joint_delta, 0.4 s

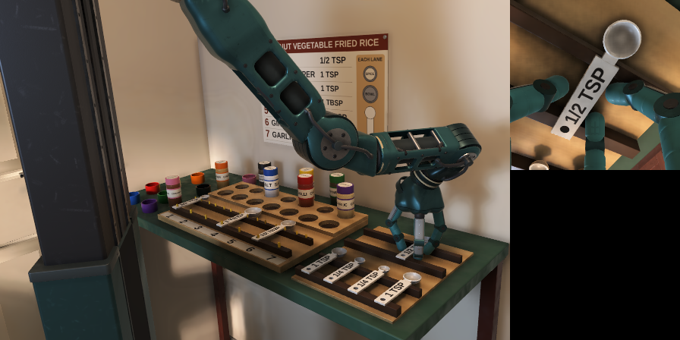R joints -11 29 58 36 -105 67, 486 140 28, 0 0 -100, 62 -79 0, 33, tips 0 -35 152, 17 10 152, -17 10 152. Torso joints 811. Base. Camera 109 -698 479, 6 96 -28, 99 -8 -7

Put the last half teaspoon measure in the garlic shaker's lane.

R500500500500500500493t500511501i500500500m500500500 B500500500
